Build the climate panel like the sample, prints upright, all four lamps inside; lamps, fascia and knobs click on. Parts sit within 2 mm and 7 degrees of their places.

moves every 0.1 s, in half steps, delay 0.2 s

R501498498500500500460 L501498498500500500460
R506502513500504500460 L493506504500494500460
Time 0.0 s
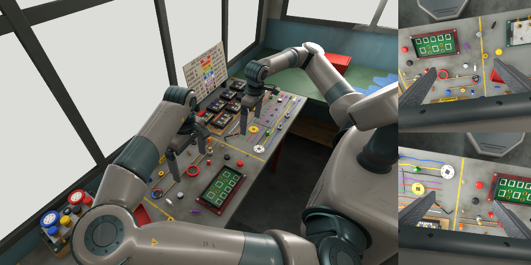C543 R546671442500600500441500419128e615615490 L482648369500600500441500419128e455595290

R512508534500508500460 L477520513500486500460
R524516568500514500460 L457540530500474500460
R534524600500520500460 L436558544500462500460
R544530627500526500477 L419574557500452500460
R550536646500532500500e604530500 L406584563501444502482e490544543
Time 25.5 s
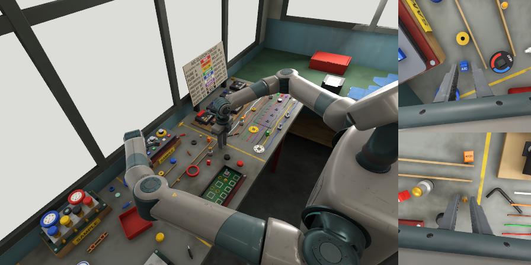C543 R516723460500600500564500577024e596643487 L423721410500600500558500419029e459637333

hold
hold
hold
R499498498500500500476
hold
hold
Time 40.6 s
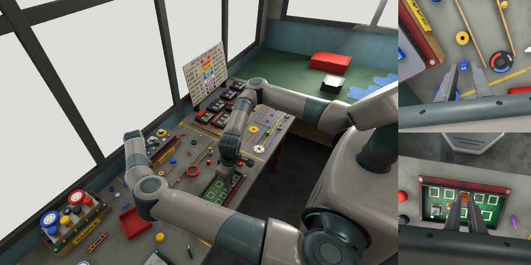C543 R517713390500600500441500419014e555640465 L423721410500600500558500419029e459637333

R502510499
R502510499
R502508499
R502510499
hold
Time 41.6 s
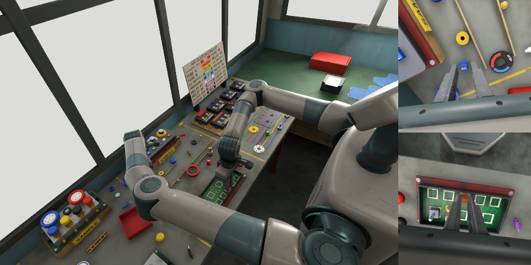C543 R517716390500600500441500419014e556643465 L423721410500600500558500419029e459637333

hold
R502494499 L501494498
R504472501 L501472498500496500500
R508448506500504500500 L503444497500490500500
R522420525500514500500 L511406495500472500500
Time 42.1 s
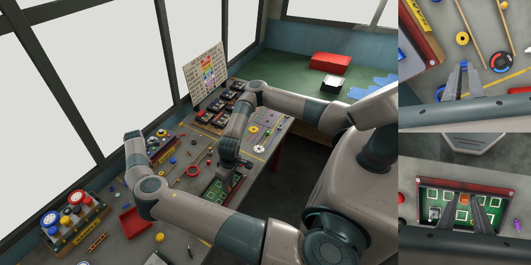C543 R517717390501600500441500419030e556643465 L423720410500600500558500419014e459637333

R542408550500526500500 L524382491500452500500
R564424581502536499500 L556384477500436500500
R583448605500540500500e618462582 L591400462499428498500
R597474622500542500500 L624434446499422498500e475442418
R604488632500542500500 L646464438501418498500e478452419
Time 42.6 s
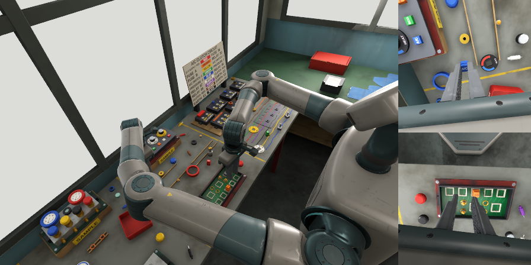C543 R523702399500600500430500428030e562634471 L427702408499600500578501437014e457627329

R607494635502544499500 L661484431501416498500
R608500637502544499500 L666496428499414496500
R608500637502546499500 L668500427499414496500
R608500639500546500500 L668502427499414496500
R610498638499546498500 L668502427499414496500e499476477
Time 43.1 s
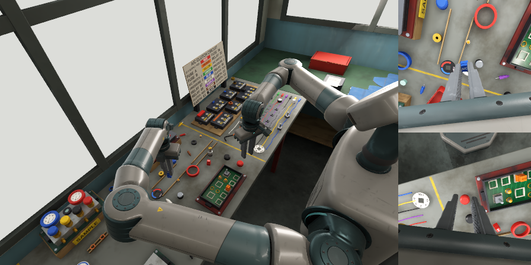C543 R544700425500600500412500452030e596631488 L456695396499600501599501489014e452616312

R610498638501544498500 L666500428499414496500
R608498637501544498500e688494488 L666508428499414496500
R608498637502544499500e678492474 L661520429499414498500
R608498637502546499500 L637548441499420498500
R608498637502546499500 L605574454499428498500
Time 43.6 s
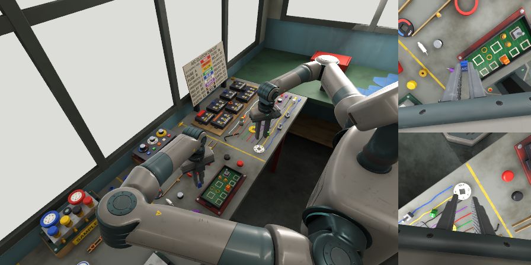C543 R565700454500600499402500482030e638632491 L489696382499600500588501547014e452611307

R606498638502546499500 L564584470499444496500
R606498638502546499500 L533580484499462498500
R606498638502544499500 L512554492
R608498637502544499500 L505528494502492499500
R608498637502544499500
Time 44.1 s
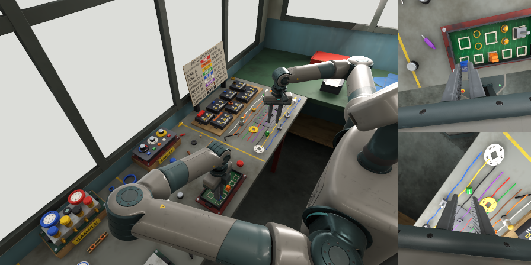C543 R587700482500600499401500514030e670631483 L506710375500600500561500579014e453617313

R608498637502546499500
R608498637502546499500 L501500498500500500500
R606498638504546499500
R606498638504544499500
R606496638504544499500 L499498498
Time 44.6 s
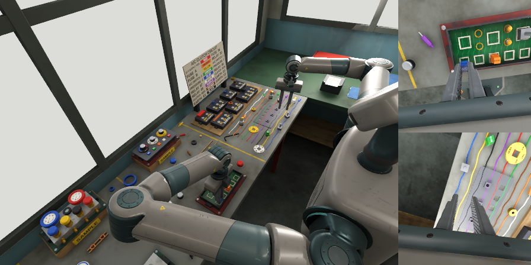C543 R609701510499600499410500544030e685631475 L506712374500600500559500580014e452620313

R606498638502546499500
R606498638501546498500
R596508628501542498500
R586520614503538497500
R562534584504528499500
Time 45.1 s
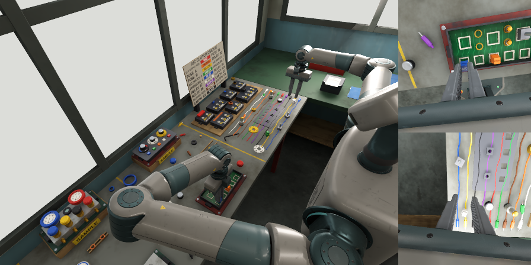C543 R630701538499600499429500570030e687631473 L506712375500600500559500580014e452620313

R539542555504520499500
R518536526
hold
R501506502
hold
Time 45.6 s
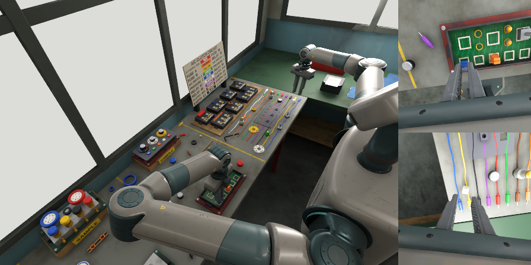C543 R641708553500600499441500581030e681632477 L506712375500600500559500580014e452620313

hold
hold
hold
R499498496
R497498497 L499500498
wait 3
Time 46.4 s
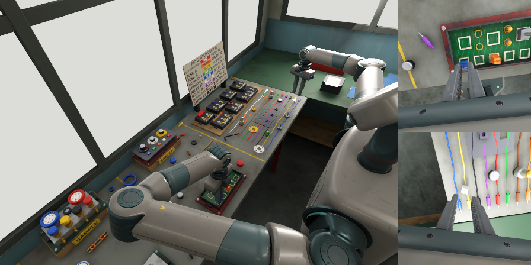C543 R641708553500600500441500581030e681632477 L506712375500600500559500580014e452620313

R499496496500528500500 L501504498
R498498494500556500500 L501510498
R498498494500580500500 L501514498
R498498494500588500500 L499514498500498500500
R496498495500590500500 L499512498
R496498495500590500500 L499510498
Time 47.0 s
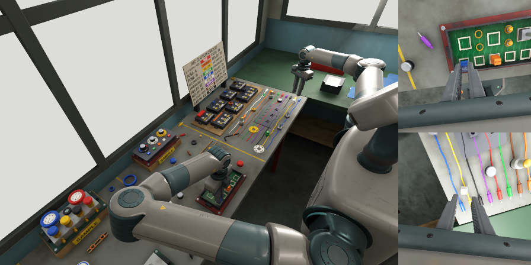C543 R640709553500600500462500592030e680632477 L506713375500600500559500580014e452621313

R496498493500590500500 L501510498500500500500
R498500492500590500500 L501508498
R498500492500592500500 L501506498
R498498494500592500500
R496498495502592499500
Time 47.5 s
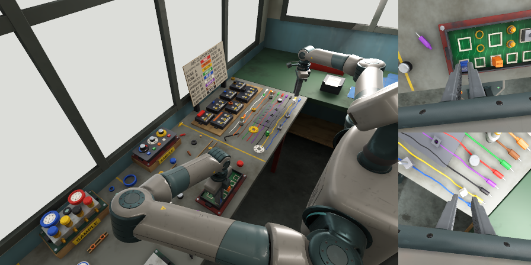C543 R640709552500600500523500597030e680632477 L506716375500600500559500581014e452623314

R496502495502586499500
R499518496502568499500
R499536496500546500500
R499548498500528500500
R499552496500520500500
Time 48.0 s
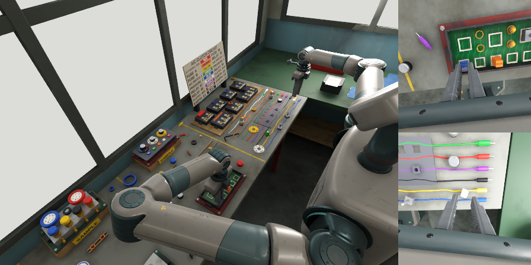C543 R639710551500600500575500566030e681632477 L506716375500600500559500581014e452623314

R499542498
R499532496
R501518498
R499510498
hold
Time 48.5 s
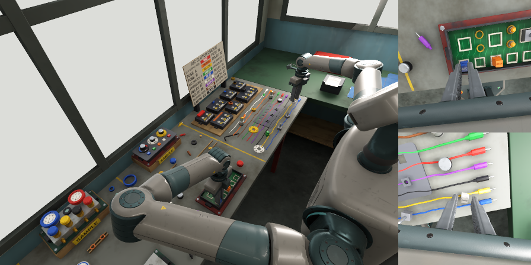C543 R639719551500600500584500554030e679634478 L506716375500600500559500581014e452623314

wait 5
R501496498
hold
hold
R501496498500500500470 L501504498500500500510
hold
hold
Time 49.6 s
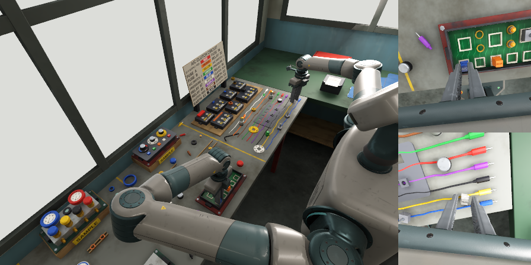C543 R639721551500600500584500555030e679634478 L506716375500600500559500581014e452623314

hold
R501482496 L499486496
R501458496501496502500 L498466499
R498424494501484502500 L485440506
R495390489500462500500 L466418520
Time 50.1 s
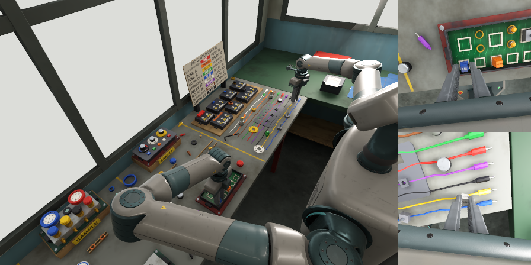C543 R639721551500600500584500555014e679634478 L506716375500600499559501581024e452623314

R477378465500442500500 L437418540e504446486
R450384431500428500500 L408436561e504460493
R426414397500420500500 L387462575
R406448374499416498500 L375480583502500499500
R396476360498416499500 L371492584
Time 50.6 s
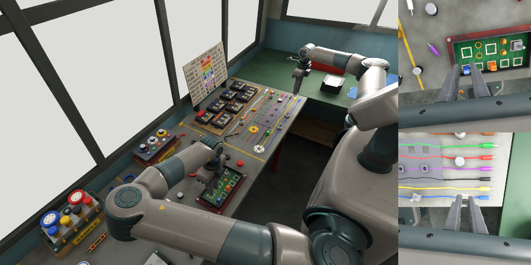C543 R636702547500600501567500574014e684631476 L498703380500600499559500581024e453614311

R392492353498416501500 L369500587
R391498351496416501500 L376508581
R392500348496416501500 L388520573
R390502349496416501500 L413532557e511530551
R390500349498416501500 L441542539
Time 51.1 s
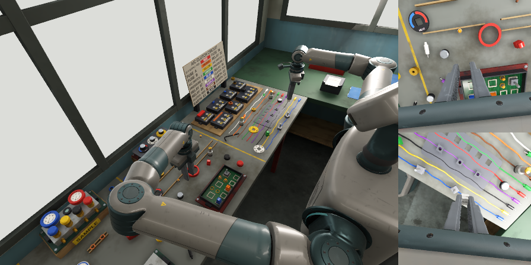C543 R616695522500600502515498599014e687630473 L472701398501600499559500581024e453617316

R390500349498414501500 L466538520
R390500349498414501500e421514544 Le504518513
R390500349496414499500e403514552 L496510501
R390498349496416501500e386510553
R390498349498416499500e366512554
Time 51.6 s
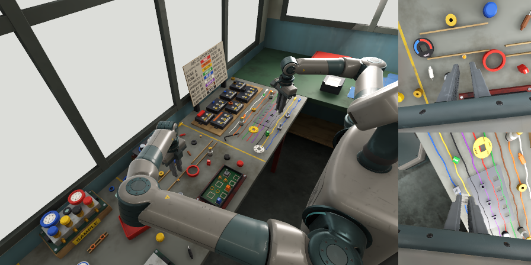C543 R594695493500600501457499590014e679631478 L460708406501600500559500581024e455622323

R391500351498416501500e352510550 L499500498
R391500351498416501500
R391498351498416501500
R393498350498416501500
R393498352498416501500
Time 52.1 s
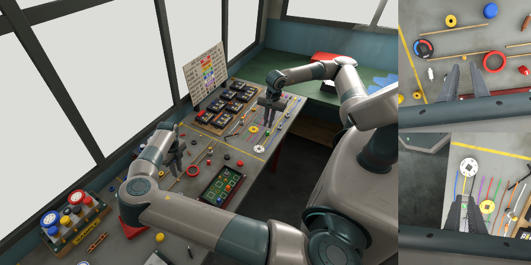C543 R572695463500600501414500551014e653633489 L460708406500600500559500581024e455622323

R393498352498416501500e289512494
R393498352500416500500e285506478
R392498353500416500500e284504460
R392500353500416500500e292506447
R392504355498416501500e304508431
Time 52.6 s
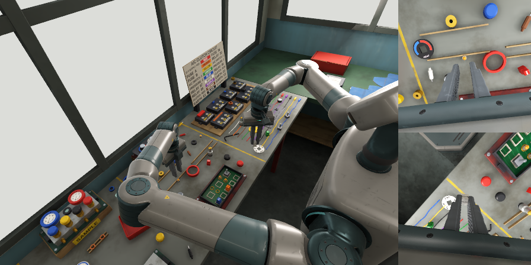C543 R550695434500600500400500495014e612636491 L460708406500600500559500581024e455622323

R395512356499416502500
R407534371499420502500
R430566398499426502500
R455584434498440501500
R480584466498458501500
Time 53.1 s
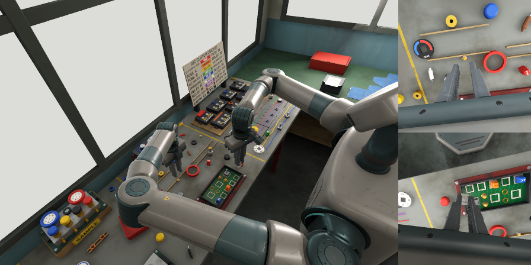C543 R529697406501600501420501440014e572637477 L460708406500600500559500581024e455622323

R493564490499476502500
R501536498
hold
hold
hold
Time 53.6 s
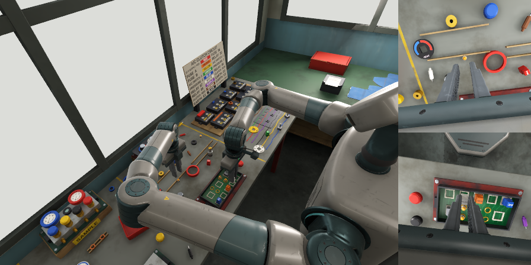C543 R523712397500600500441500419014e564647471 L460708406500600500559500581024e455622323

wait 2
R502500501 L504498499
hold
R502500501
hold
L502498499
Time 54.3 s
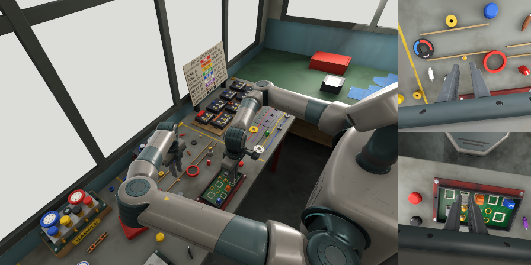C543 R523712398500600500441500419014e565648471 L460708406500600500559500581024e455622323

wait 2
R500504500 L502510499
R500510500502500499500 L502524499
R500514500 L502546499
R499514498 L502560499
R499512498 L504566499
R501510498 L504560499
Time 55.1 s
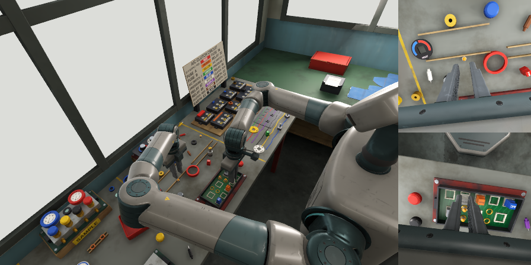C543 R523714398500600500441500419014e565649471 L460712406500600500559500581024e455624323

R502510499 L504546499
R502508499 L502532499
R502506499 L502520499
L502510499
L502504499
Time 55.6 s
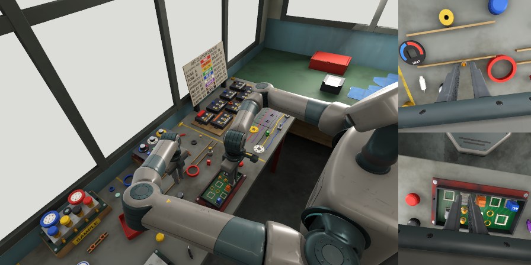C543 R522716398500600501441500419014e565650471 L460723406501600500559500581024e455631324

hold
hold
hold
R502502499500500500516 L502498499500500500476
hold
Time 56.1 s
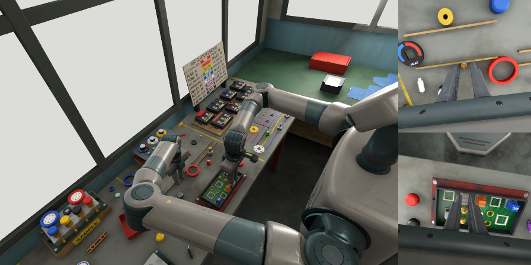C543 R522716398500600500441500419014e565650471 L460725406500600500559500581024e455632325

hold
hold
R502494499 L502494499
R504474499 L502476499
R507450504500504500500e501486502 L502452499e500470500
R519422523500512500500e519446522 L505418496
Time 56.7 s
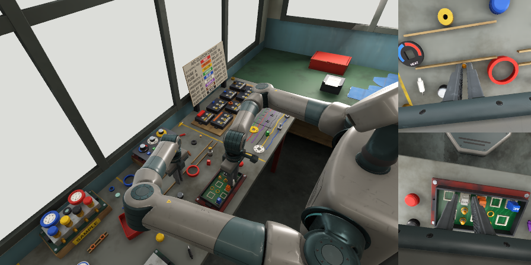C543 R522717398500600500441500419030e565651471 L460725406500600500559500581010e455632325

R537410547500522500500 L513392494
R560422582500532500500 L540384482
R582448607500536500500 L572392470
R594474626500538500500 L606424456
R598488634500538500500 L627452450
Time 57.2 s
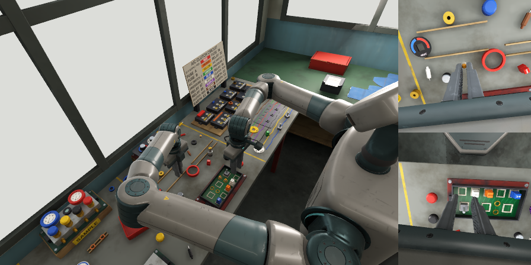C543 R528703406500600500432500427030e571641476 L463707405500600501559499581010e455622323

R601496635500540500500 L639480442
R599498635499540498500e690490544 L644496438
R601498635501540498500e690488529 L642512439
R598498634501538498500e689482517 L637530442
R600498633502538499500 L609558453
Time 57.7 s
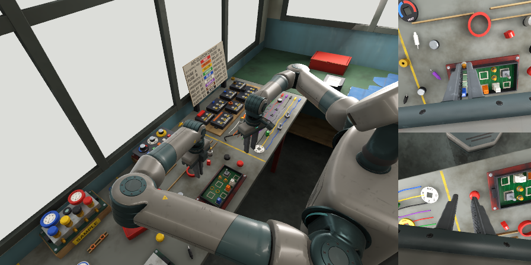C543 R548701434499600499414499448030e607639490 L488699395499600501559500581010e455614319

R598500634502538499500 L578580466e506546534
R598500634502540499500 L542580479
R596502632502540499500 L519568488
R590512621502536499500 L507542494
R579522606502532499500
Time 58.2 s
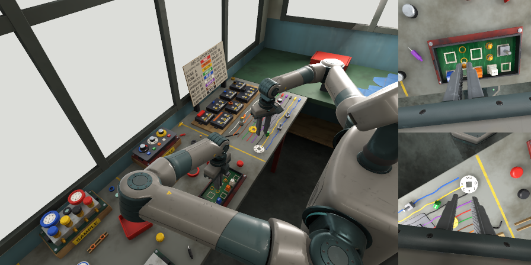C543 R568701461500600500404500473030e644636490 L506712388500600500559500581010e456618324

R558534575502524499500
R536540545502516499500
R517530522
hold
hold
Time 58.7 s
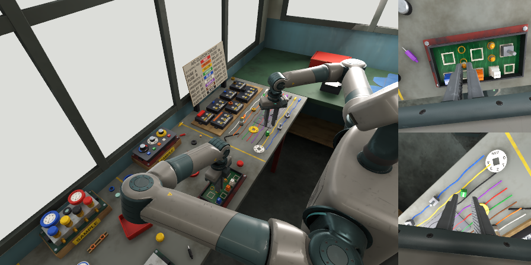C543 R581707479500600500400500492030e665635485 L507716388500600500559500581010e455622324

R501500498
hold
hold
hold
hold
R498496494 L499500496
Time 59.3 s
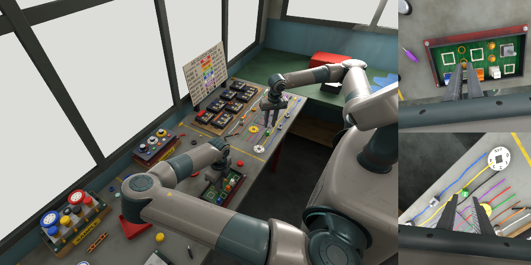C543 R581708480500600500400500493030e666636484 L507716388500600500559500581010e455622325

hold
hold
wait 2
R499498498500528500500 L501504496
R499500498500556500500 L501510496
R499500498500578500500 L501516496
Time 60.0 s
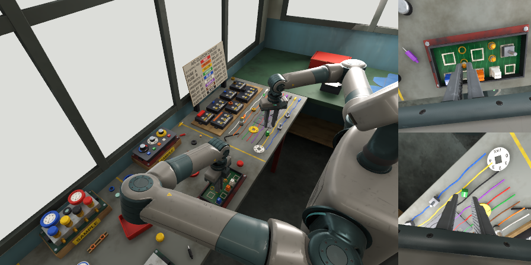C543 R581708479500600500400500493030e666636484 L506716388500600500559500581010e455622324

R501500498500586500500 L499516498
R501498498500588500500 L499514498
R501498498500588500500 L499512498
R501500498500588500500e494498502 L501512498
R501500498500588500500 L501516498
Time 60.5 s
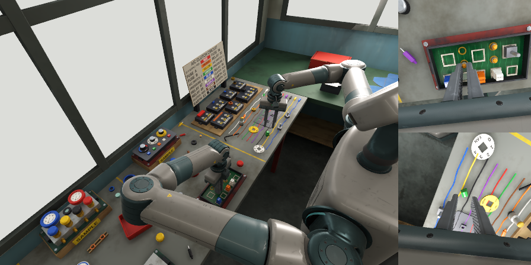C543 R581708479500600500408500539030e666636484 L506719387500600500559500581010e455624325

R499500498500588500500 L501518498
R499500498501588502500 L501524498
R498500499500588500500 L501530496
R498504499500584500500 L499532498
R498520499500566500500
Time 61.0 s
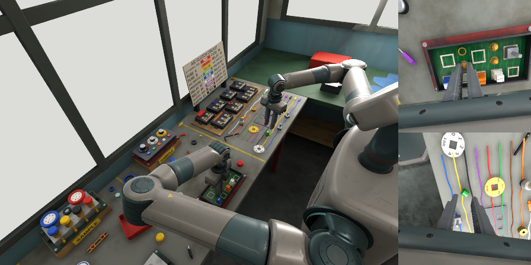C543 R581709479500600500447500585030e666636485 L506720387500600500559500581010e455625325

R499540498500546500500 L501530498
R499552498500528500500 L501520498
R500554500500520500500 L501508498
R498544501 L501500498
R499530498 L501494498
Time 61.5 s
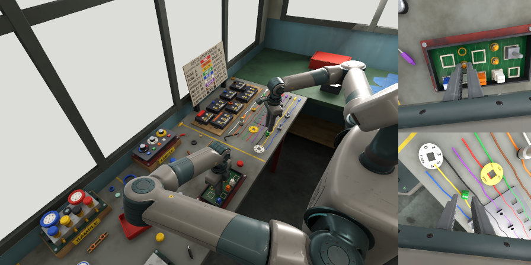C543 R581714479500600500488500599030e665638485 L506721387499600500559500581010e455626325

R501518498
hold
R501504498 L501494498
R501500498
hold
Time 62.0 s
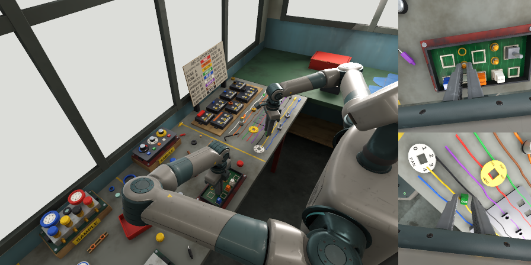C543 R581721480500600500494500600030e665639484 L506721387500600500559500581010e455626325

hold
R501498498502500499470 L501494498500500500510
hold
hold
hold
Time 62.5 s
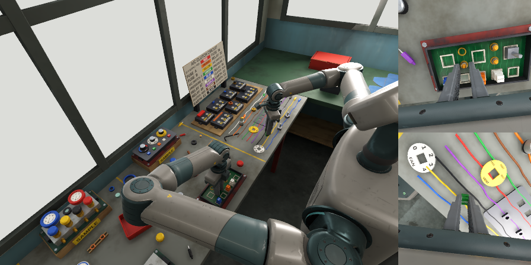C543 R581721480500600500494500600014e665639484 L506720388500600500559500581020e455626325

R499494496 L499496496
R499474496500498500500 L499476496
R499448496500494500500 L498452494e500464492
R498414494500476500500e501474502 L486422489e498442478
R494388485500456500500 L469404480
R473382460500436500500 L436408461
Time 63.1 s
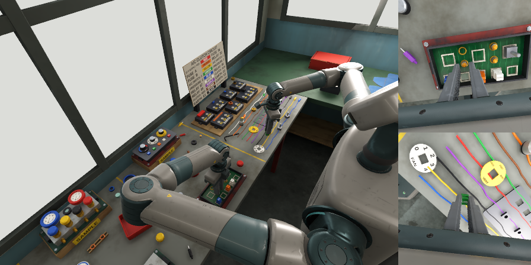C543 R581718479500600500493500600014e665639485 L506717387500600500559500581020e455624324

R452392429500426500500 L405428441
R428426398499422498500 L380458427
R416456379499420498500e373498536 L366480423
R409482370499420498500 L363494420e485506371
R408492367500420500500 L364498421e491508379
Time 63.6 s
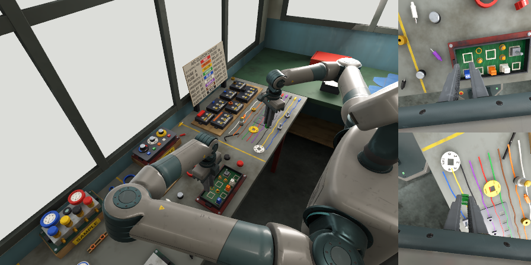C543 R574698471499600500454499589014e658634487 L493701380500600500559500581020e452613308

R408496365500420500500 L366496421e496504382
R408500365498420501500 L365498419501500502500e501510391
R408498365498420501500 L365498417e505510398
R406498365498420501500 L365500419
R406498365498420501500 L373500425
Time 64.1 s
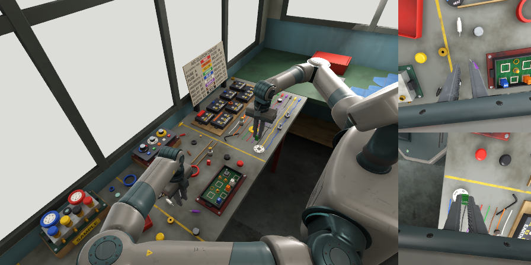C543 R556696445500600501414500550014e625635492 L466701364501600500559499581020e450615282

R406498365500420500500 L388498433
R408500365498420501500 L411498447
R408500367499420502500 L436498461
R408498367499420502500 L464498477
R409500369499420502500
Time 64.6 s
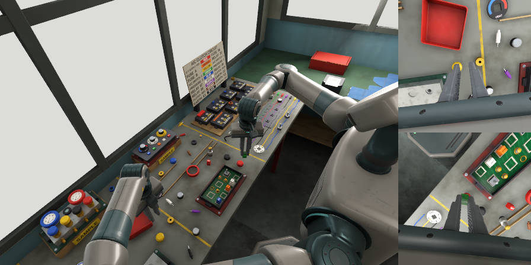C543 R536695418501600501400501496014e587636484 L441701350501600500559499581020e452617267

R411512368500420500500
R415528375500420500500
R433556401499426502500
R452578431499434502500
R477582463499452502500 L502496501
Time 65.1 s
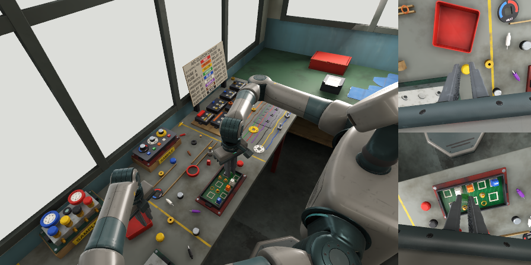C543 R517697391501600501418501443014e556638465 L436701347500600500559500581020e452618264

R492572486499470502500
R501546498
hold
R502506501500498500500
hold
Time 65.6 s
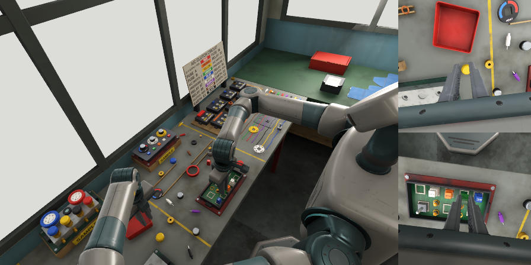C543 R511711382500600500440500420014e549647457 L436701347500600500559500581020e452618265

hold
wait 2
R504498501 L504498501
R505498503 L505498503
R507498502 L506498505
R505498503 L505496503
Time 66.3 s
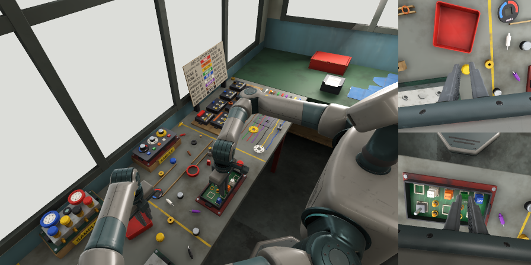C543 R511712382500600500441500419014e549648458 L436701347500600500559500581020e452618264

hold
hold
hold
R502504501
R502510501
R502516501
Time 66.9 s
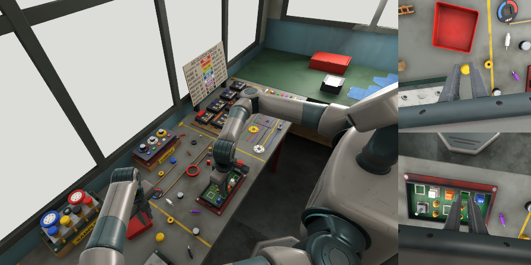C543 R511712383500600500441500419014e550648458 L436701347500600500559500581020e452618265

R502514499
R504512499
R504510499
R504510499
R502510501
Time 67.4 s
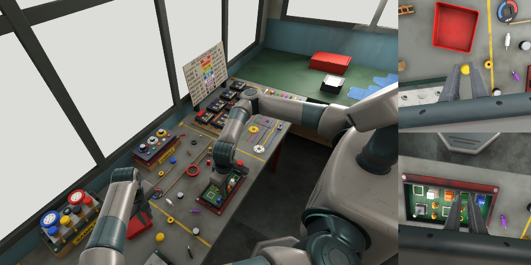C543 R511715383500600500441500419014e550649458 L436701347500600500559500581020e452618265

hold
hold
hold
R502502501500500500510
L502498501
